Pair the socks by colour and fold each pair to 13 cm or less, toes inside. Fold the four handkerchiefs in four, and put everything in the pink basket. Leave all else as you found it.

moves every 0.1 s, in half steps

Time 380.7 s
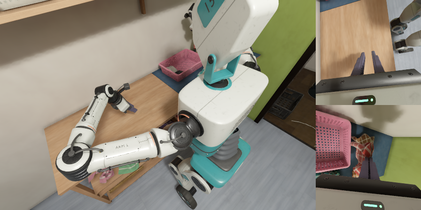C549 R580631552540581543565442550003e598583463 L450659385525589537563514424024e435594285

R526518529511498491500e512520507
R517532521508498492500e512526509
R509548515
R505568510502500496500
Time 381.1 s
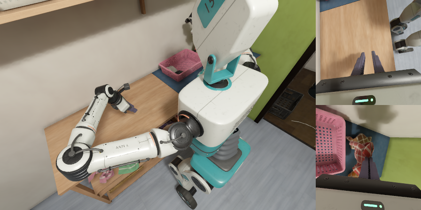C549 R584639556543577546562437548003e600588465 L450659385525589537563514424024e435595285

R504578506502500496500
R502554504
R502518502502500500500
hold
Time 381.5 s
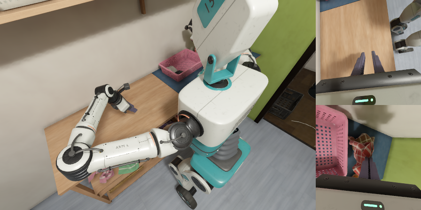C549 R584649557544576548560435547003e601593466 L450659385525589537563514424024e435595285

R500498498
hold
hold
hold
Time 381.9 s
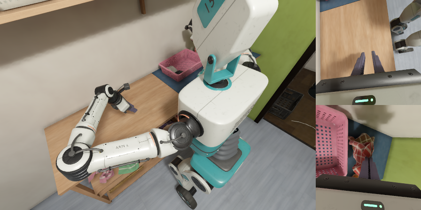C549 R584649557544576548561436547003e601593466 L450659385525589537563514424024e435595285

hold
hold
hold
hold
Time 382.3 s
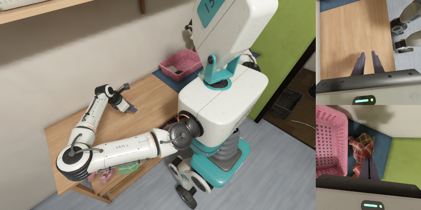C549 R584649557544576548561436547003e601592466 L450659385525589537563514424024e435595285

hold
R480510495
R463520488498498498500
R457526484496498496500
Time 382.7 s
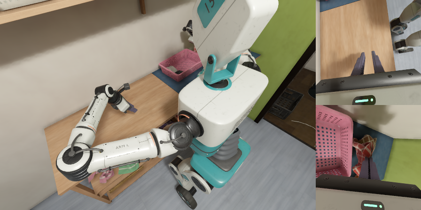C549 R579652555545576547559435548003e598593466 L450659385525589537563514424024e435595285

R459526484
R463528484498498498500
R465530482
R465530480498500500500
